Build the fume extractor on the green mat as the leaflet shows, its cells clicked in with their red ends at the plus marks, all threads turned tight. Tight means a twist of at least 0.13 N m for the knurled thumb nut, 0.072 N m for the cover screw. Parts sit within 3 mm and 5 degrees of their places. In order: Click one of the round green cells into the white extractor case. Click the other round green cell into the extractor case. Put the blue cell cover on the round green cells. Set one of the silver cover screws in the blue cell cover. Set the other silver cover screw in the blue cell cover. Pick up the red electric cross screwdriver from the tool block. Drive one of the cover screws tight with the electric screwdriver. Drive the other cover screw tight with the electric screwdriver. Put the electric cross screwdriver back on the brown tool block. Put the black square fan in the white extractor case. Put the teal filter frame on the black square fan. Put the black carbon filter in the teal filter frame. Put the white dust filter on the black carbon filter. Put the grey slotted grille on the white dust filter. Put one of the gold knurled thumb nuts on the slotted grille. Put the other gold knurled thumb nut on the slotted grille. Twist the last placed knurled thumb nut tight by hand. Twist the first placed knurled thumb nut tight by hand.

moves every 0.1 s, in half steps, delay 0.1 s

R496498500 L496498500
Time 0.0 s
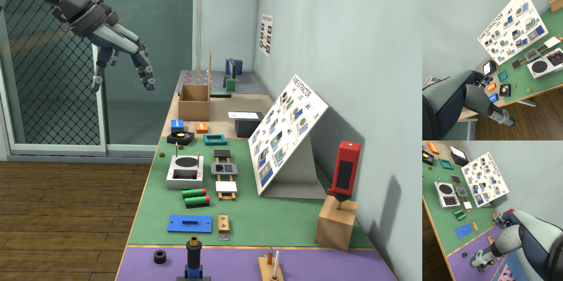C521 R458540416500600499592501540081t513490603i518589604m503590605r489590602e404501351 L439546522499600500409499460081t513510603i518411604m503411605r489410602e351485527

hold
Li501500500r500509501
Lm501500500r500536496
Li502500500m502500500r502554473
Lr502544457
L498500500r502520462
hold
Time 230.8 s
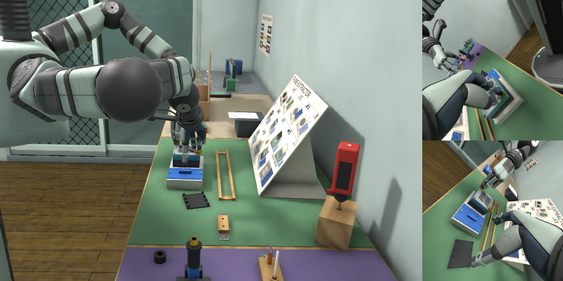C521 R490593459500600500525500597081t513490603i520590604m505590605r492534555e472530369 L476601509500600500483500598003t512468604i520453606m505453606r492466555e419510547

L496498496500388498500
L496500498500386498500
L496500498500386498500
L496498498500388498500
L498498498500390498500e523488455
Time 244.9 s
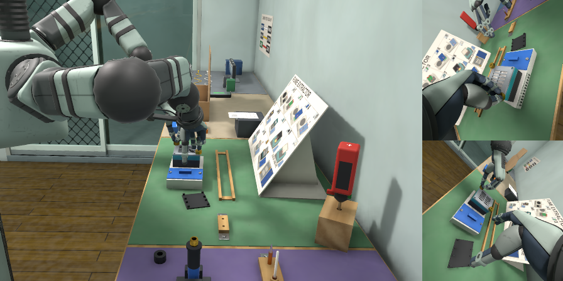C521 R489593458500600500525500597081t513490603i520590604m505590605r492534555e472530369 L476602508500600499424501565001t513468604i519455604m505454604r492466555e414505549

L499518506502618500500
L499518506502616500500i502494502m500496502
L499518506502616500500
L500518504502618500500m501496502
L500520502502618502500i501495502m501497502
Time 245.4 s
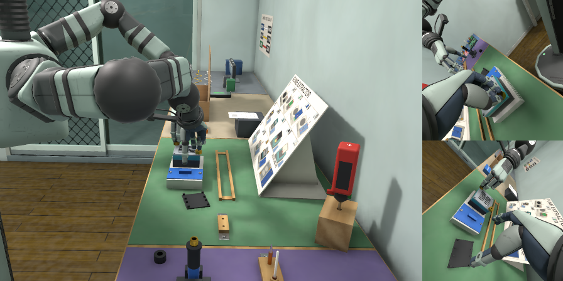C521 R490593458500600500525500597081t513490603i520590604m505590605r492534555e472530369 L477602508501600499517501598004t513469604i520453605m505452605r492466555e426516540

L498520502502616500500
L498510502502584500500i500496502
L496498502500540500500
L496496504
L494496503
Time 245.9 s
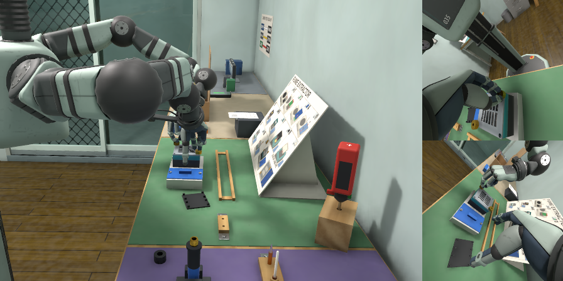C521 R490593458500600500525500597081t513490603i520590604m505590605r492534555e472530369 L477602508499600499576501565006t513469604i520450607m506451606r492466555e433524529

Li500503499m500500501
Lm499501499
Li499504498m499503498
hold
hold
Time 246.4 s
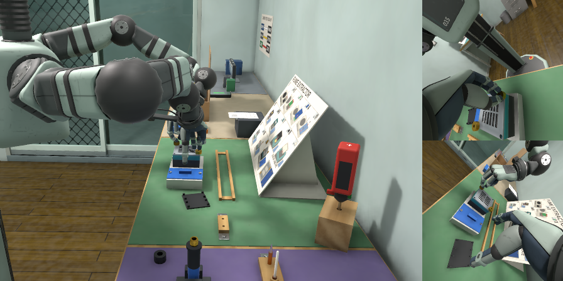C521 R490593458500600500525500597081t513490603i520590604m505590605r492534555e472530369 L477601508500600499576501565004t513469604i520453605m505452606r492466555e433523529

hold
L496498502500452500500
L494498503500406500500
L493498505500384498500
L492498503500384498500e445448567
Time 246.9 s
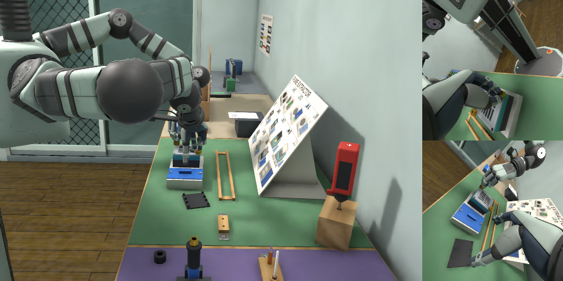C521 R490593459500600500525500597081t513490603i520590604m505590605r492534555e472530369 L477602509500600500532500595004t513469604i520453605m505453605r492466555e426515539

L494498501500386500500e443454561
L494498499500388500500
L496498498500388498500
L496498498500386498500
L496500498500386498500
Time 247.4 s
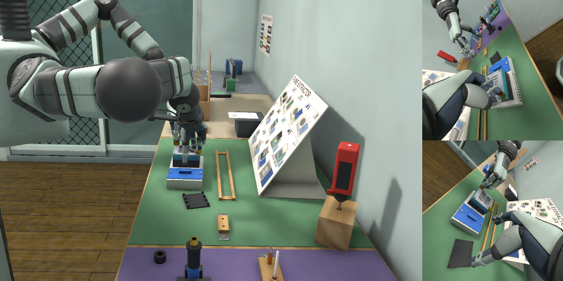C521 R490593458500600500525500597081t513490603i520590604m505590605r492534555e472530369 L475601509499600500435499576004t513469604i520453605m505453605r492466555e413504549

L496500498500386498500
L498500498500388498500e514478452
L500498496500390498500e531502454
L500498496500392498500e546522448
L500498498500394500500
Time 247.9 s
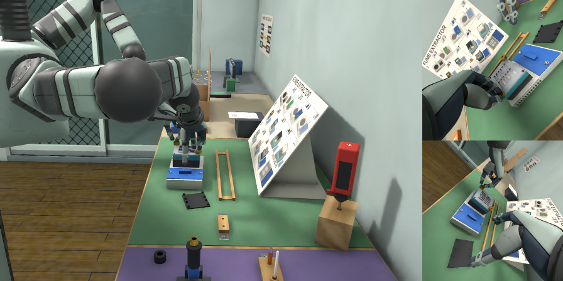C521 R490593458500600500525500597081t513490603i520590604m505590605r492534555e472530369 L475601508500600499401500486004t513469604i520453605m505453605r492466555e418501539

L502498498500392500500e554518391
L500498496502390500500
L497508494502418500500
L498522498500462500500
L496522504500522500500
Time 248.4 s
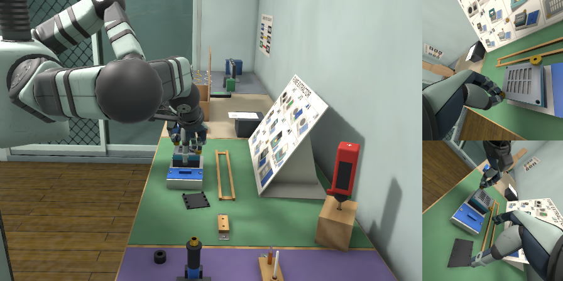C521 R490593458500600500525500597081t513490603i520590604m505590605r492534555e472530369 L476602507501600500437501423002t513469604i519455604m505454604r492466555e427506518

L492518503500578502500i501498501
L492518503500604504500i501497502m501497502
L492518503500606504500t500499500i501496502
L493518505500602504500m501496502e458494588
L493518505500602504500t499499500i501494502m501496502e462498569
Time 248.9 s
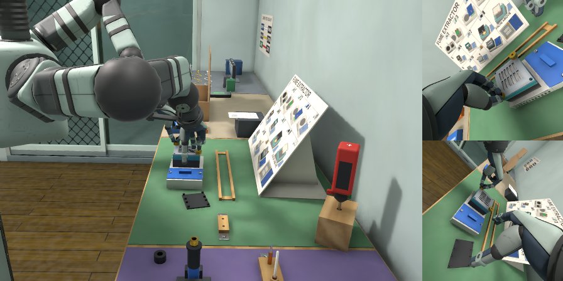C521 R489593459500600500525500597081t513490603i520590604m505590605r492534555e472530369 L476602508501600500400501492001t513469604i519456604m505455604r492466555e418501538

L493518505500604504500i501494503m500495503
L495518507500610502500t499499500i502493503m500495503
L497518506500614502500
L499518506502618502500i502492503
L499518506502618502500i502492503m500495503
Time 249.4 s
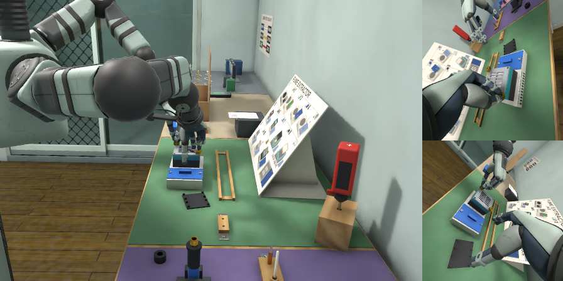C521 R489593459500600500525500597081t513490603i520590604m505590605r492534555e472530369 L476602508500600499437501578000t512468604i520456605m505454605r492466555e414506550

L498520504502618502500t500501500i502491503
L498520504502616500500i502491502m500495502
L498520504500578500500i502490502
L496520502500534502500m501495502
L496520502
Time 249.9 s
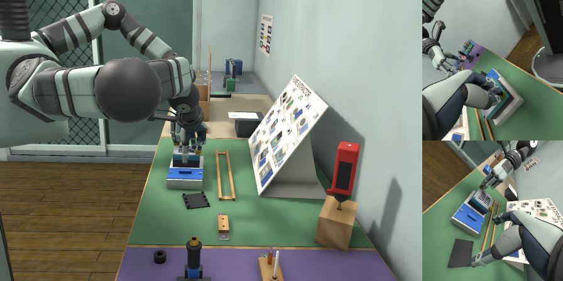C521 R490593458500600500525500597081t513490603i520590604m505590605r492534555e472530369 L476602509500600499508501600003t512469604i520454605m505453605r492466555e423514544

L496520502502502500500i502491502
hold
Li502491502
L500500500500500500500
Li501490502
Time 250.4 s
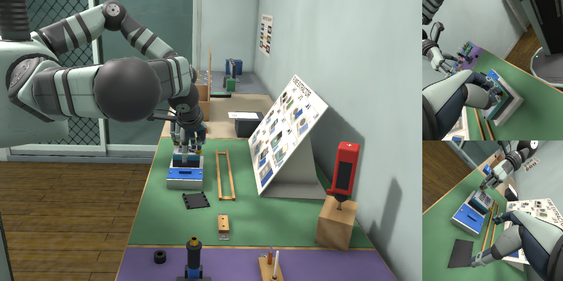C521 R490593458500600500525500597081t513490603i520590604m505590605r492534555e472530369 L477602509500600499508501600005t512469604i521451606m506452606r492466555e423514543

hold
Li499504499m500497501
L496502502i499508499
Lm499497501
Li499504499m499498501
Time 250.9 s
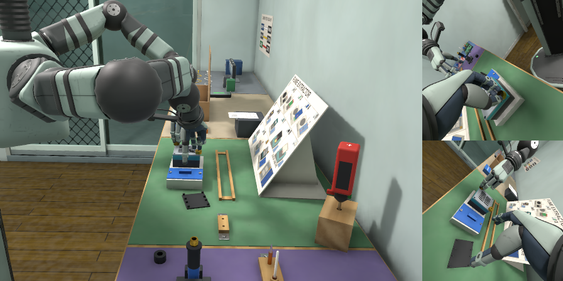C521 R490593458500600500525500597081t513490603i520590604m505590605r492534555e472530369 L477602508500600499508501600005t512469604i520451606m505451606r492466555e423513543

hold
L494498503
L492498503500490500500i500502499m500499501
L492498503500454500500
L494498501500418500500m501500500
L494498501500400498500m501501499
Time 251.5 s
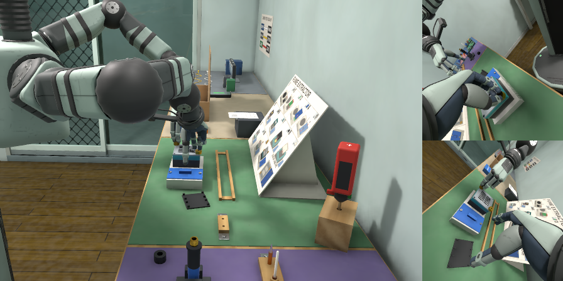C521 R490593458500600500525500597081t513490603i520590604m505590605r492534555e472530369 L476602509500600500486500599005t512469604i520453605m505450606r492466555e418509547

L494500501500398498500
L496500500500398500500m500502499
L498500498500406500500
L498510498500442498500
L498518500
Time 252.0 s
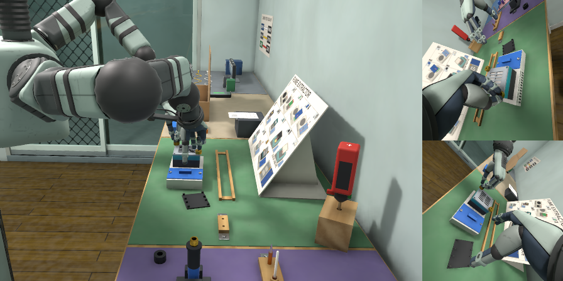C521 R490593458500600500525500597081t513490603i520590604m505590605r492534555e472530369 L475602508500600500415500553003t512469604i520453605m506453605r492466555e413502548

L496526504i500498501
L497532506500508502500
L495532507502534504500i501495502m500497502e512532515
L495532509502562504500t501499500i501494503
L495532509502576504500i501493503m500495503
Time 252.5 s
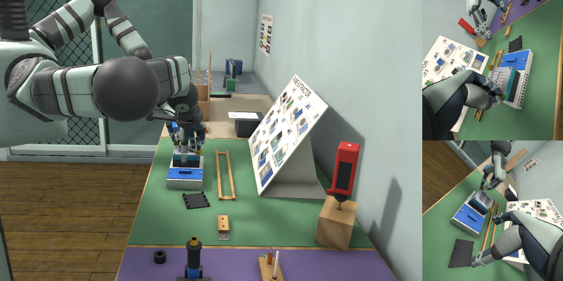C521 R489593458500600500525500597081t513490603i520590604m505590605r492534555e472530369 L476602508502600499422502562000t512470605i519457603m505456603r492466555e413505550

L497532510502578504500t501498500i502492504
L497532510504578504500i502491504m500494504
L497532508504580502500i502490504
L499532508502580502500i502488503m501493503
L499534508502578502500i502487503
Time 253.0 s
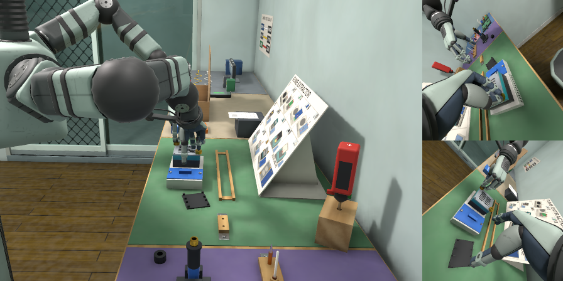C521 R489593458500600500525500597081t513490603i520590604m505590605r492534555e472530369 L476602508501600499480501598000t513468605i519458604m505456605r492466555e420511546

L501534508502578502500i503486503m501492503
L501532506502572502500
L498532504502544502500i503487504m501492504
L498532504502518502500i503487504
Lt499501500i503486504
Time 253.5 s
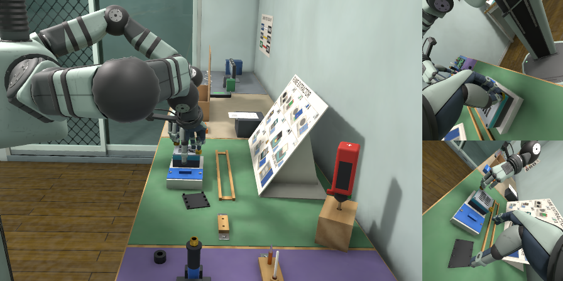C521 R489593458500600500525500597081t513490603i520590604m505590605r492534555e472530369 L476602508500600499533501594000t514467604i519455604m505454604r492466555e427517539

Lm500492504
Lt499502500i503486504
L496524502502500500500m500491504
L496506502t500501500i503485504
L496498502500478500500
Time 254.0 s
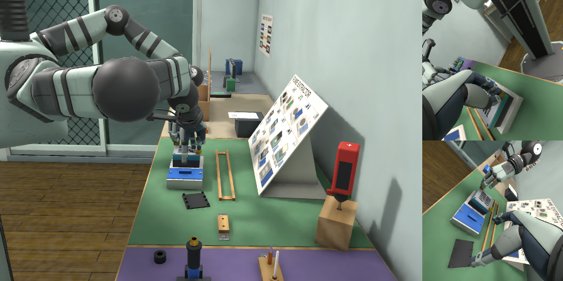C521 R490593458500600500525500597081t513490603i520590604m505590605r492534555e472530369 L476602509500600500533500595004t513469604i520453606m505451606r492466555e427516539

L494498499498442500500
L492500497500418500500m500496502
L492500499500408500500i499507498e455468546
L494500501500406498500i498511497m500498501
L496500502500406498500i498510497
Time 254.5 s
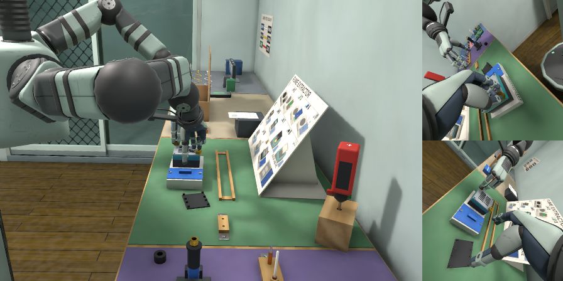C521 R489593458500600500525500597081t513490603i520590604m505590605r492534555e472530369 L475601508500600500465500594008t513469604i521448607m505448607r492466555e416508548

L498502502500406498500i499505499m500501500
L498502500500404500500m500502499
L498506500500426500500m500503499
L498516502500462498500m500503498
L498524504m500503499
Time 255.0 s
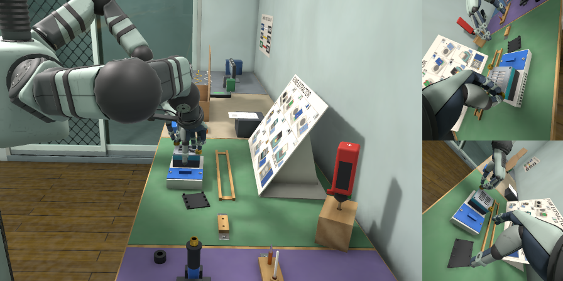C521 R490593458500600500525500597081t513490603i520590604m505590605r492534555e472530369 L476602508501600499414501550005t513469604i520453606m506450606r492466555e413502548

L497532506m500503499
L493532507502518504500m500502501
L493532509502548504500
L495532509503570506500
L495532509502578504500i500500499m500501502
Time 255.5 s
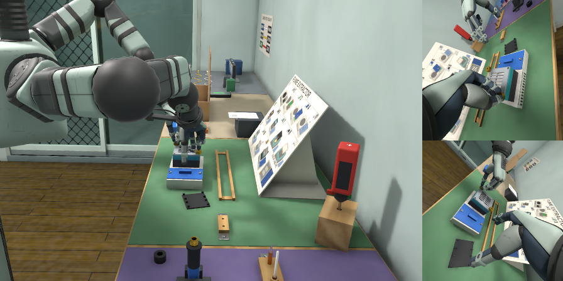C521 R489593458500600500525500597081t513490603i520590604m505590605r492534555e472530369 L476602508502600499430502572003t515469604i520452606m505453604r492466555e414505549

L495532509502578504500t496500500
L495532509500578504500i499501499
L497532508500580504500t494500501m500499503
L497532508502580502500t493500501m500498503
L497532508502578502500t492500500m500497503
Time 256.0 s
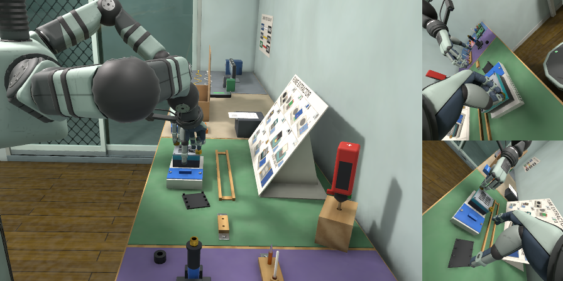C521 R489593458500600500525500597081t513490603i520590604m505590605r492534555e472530369 L476602508501600499493501600002t517468605i519452605m505455604r492466555e421512544

L499532506500578502500t491500500i500501500
L499532506500562502500t490501500m501496504
L499532506500534502500t489501500
Lt488501500m501495504
Lm501494504
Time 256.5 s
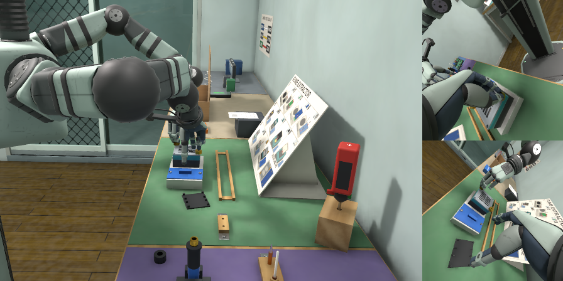C521 R489593458500600500525500597081t513490603i520590604m505590605r492534555e472530369 L476603508501600499533500594001t516468605i520453605m505456604r492466555e427517538

Lt488501499i501502500
L499530506t488502499m501493505
L497514506500500502500m501492505
L497498506500494502500t489502499i500501500
L497494506500466502500m501491505
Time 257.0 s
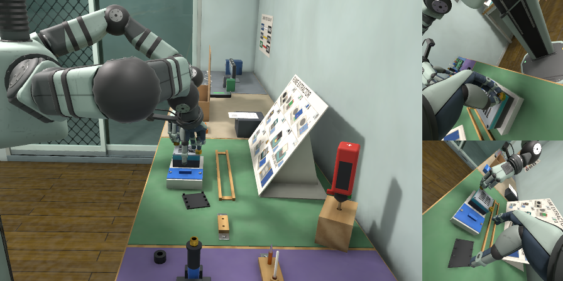C521 R490593458500600500525500597081t513490603i520590604m505590605r492534555e472530369 L476602508500600499531500595003t504469604i521453606m505454605r492466555e426516539

L495496505500432500500t506500501i499501500m501492504e465470542
L492498501500410498500t509500501i499500500
L492500501500406498500
L496502500500406500500t504499500i500499500m500497501
L498502500500406500500m500499500
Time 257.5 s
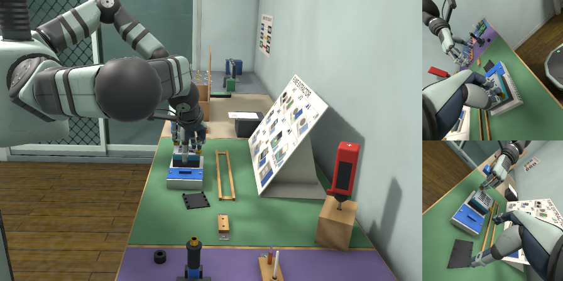C521 R489593458500600500525500597081t513490603i520590604m505590605r492534555e472530369 L475601509500600500458500591006t512469605i520454605m506448608r492466555e416507549

L498502502500406498500m499500499
L498504502500410498500m499502498
L498512502500440498500
L498518500500476500500m500505498
L496526502m500505498
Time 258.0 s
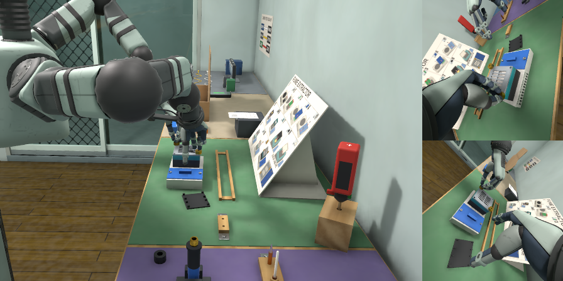C521 R490593458500600500525500597081t513490603i520590604m505590605r492534555e472530369 L476602508501600499414501550004t512468605i520455605m505449607r492466555e413502548

L495532505500504502500m500505498
L493532507502528502500i501496501m500504498
L493532509502558504500t501500500i501495502m500504498
L495532509502574504500i501494502m500505498
L495532509502578504500
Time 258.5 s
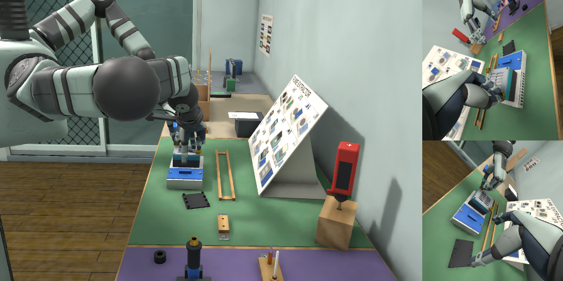C521 R489593458500600500525500597081t513490603i520590604m505590605r492534555e472530369 L476602508502600499434502575003t515469605i519456604m506451605r492466555e414506550

L493532509504580504500i501493502
L493532507502580504500t496499500i502493503m499505498
L495532507502580502500
L495532509502580502500t494499499i502492503
L495532509502578502500t493499499
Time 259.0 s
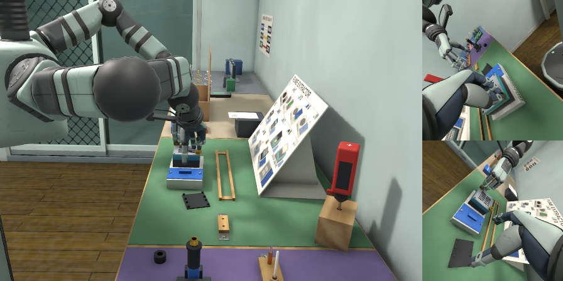C521 R489593458500600500525500597081t513490603i520590604m505590605r492534555e472530369 L477602508501600498498502600002t516469605i519455604m505453605r492466555e422513544

L495532509502576502500t493499499i502491503
L493532509502552502500
Lt499500500i503491503m501500500
Lt502500500i503490503m501497501
L493532511502502500500t503500501i504489504
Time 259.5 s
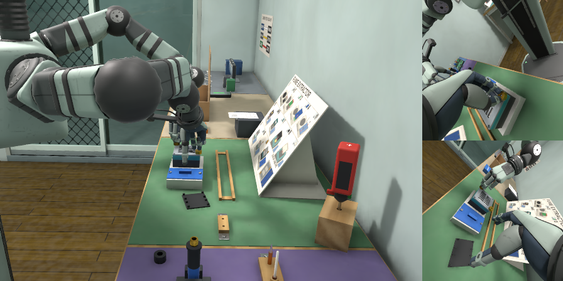C521 R489593458500600500525500597081t513490603i520590604m505590605r492534555e472530369 L477602507500600498533502594000t510468604i519455604m505455604r492466555e427518539

hold
Li504489504m500499501
L491534511t501500500i504488503
L491528511
L491512511502500502500i504487503
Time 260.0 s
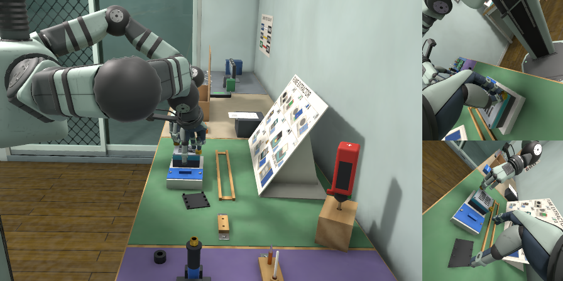C521 R489593458500600500525500597081t513490603i520590604m505590605r492534555e472530369 L477602507501600498533501594002t513468605i519455605m505453605r492466555e427517539

L491500509502488502500
L489498507500456502500i504489502
L488500501500424500500i503492501e461468543
L492496499502408498500i498505498e453464548
L494496499502406498500i497509498e456468537
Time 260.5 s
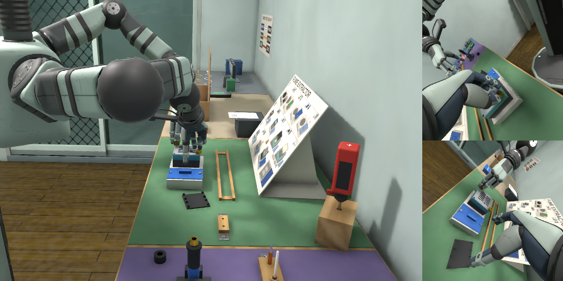C521 R490593459500600500525500597081t513490603i520590604m505590605r492534555e472530369 L476602509499600500486500599007t513468605i523444608m505453605r492466555e419510546

L498498500500406498500i497508498
L498500500500406498500i499505499
L498498498500406498500
L498502498500418498500
L498512500500452498500
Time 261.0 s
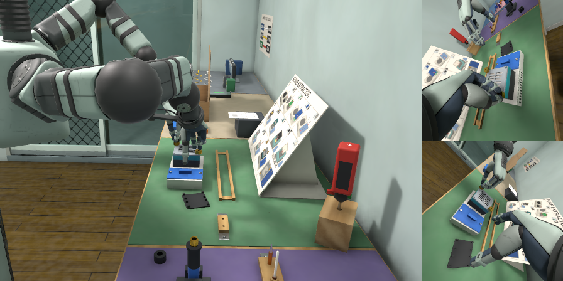C521 R490593458500600500525500597081t513490603i520590604m505590605r492534555e472530369 L475602509500600500417500556003t513468605i520453606m505453605r492466555e412503548

L498520500
L496528504500498500500i500498500
L497532506500510502500
L495532509502538504500i501495502m500497502
L497532508502564504500i501494502m500496502
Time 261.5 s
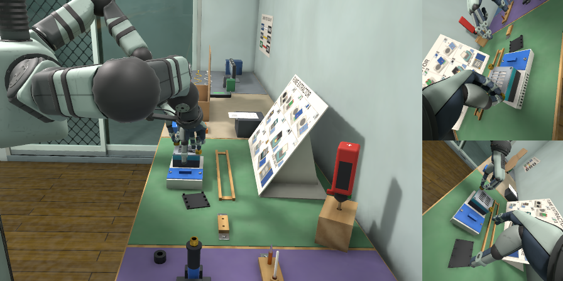C521 R489593458500600500525500597081t513490603i520590604m505590605r492534555e472530369 L476602508502600499419502559000t513468604i519456604m505456604r492466555e413504549

L497532508502576504500
L495532509502578504500t498500500i501493502m500495502
L495532507502580504500t496500500m501495502
L495532507502580502500t494500500i502494503m501494503
L495532507502580502500t492501500i502494503
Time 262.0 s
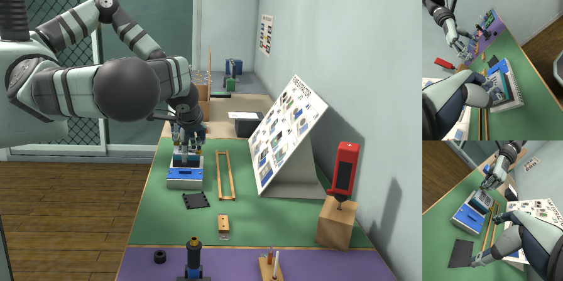C521 R489593458500600500525500597081t513490603i520590604m505590605r492534555e472530369 L476602508501600498475502597001t519468605i519454604m505455604r492466555e419510547

L495532507502578502500t490501500
L495534507504578502500t493501499i502493502m500494502
L493534509504570502500
L491534511502544502500t502500500i503492503m500499500
Lt504500501m500503499
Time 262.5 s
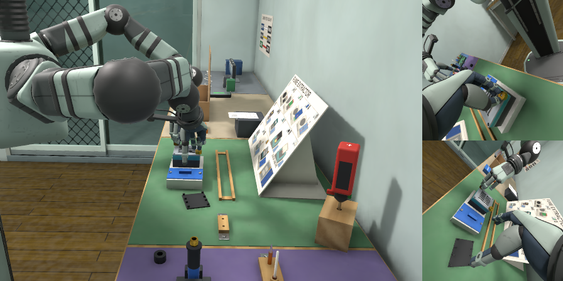C521 R490593458500600500526500597081t513490603i520590604m505590605r492534555e472530369 L477602507501600498533501595005t509469604i519455604m506449607r492466555e427518539

Li503491504m500504499
Li504490503
L491534513
Li504489503
hold
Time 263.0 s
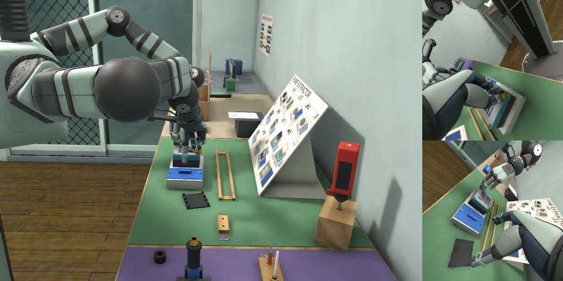C521 R489593458500600500525500597081t513490603i520590604m505590605r492534555e472530369 L477602507501600498533502594003t512469605i519454605m506453606r492466555e427518539

hold
Li504489503
hold
hold
Li504488503
hold
hold
Li505488503
Li505488502
hold
Li505487502
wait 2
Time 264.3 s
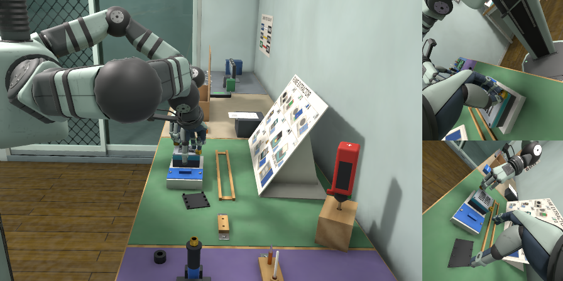C521 R490593458500600500525500597081t513490603i520590604m505590605r492534555e472530369 L478602507501600498533502594004t512469605i520453605m506453606r492466555e427518539

hold
hold
hold
Li504488504
hold
hold
Li504487503
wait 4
R503504526500482500500t500507502i500498501m500498501 L487510510i504486503m500499500
R506508552500464500500t500510501i500495501m500494500 L487486514504500504500t500504500i504482503m500496500
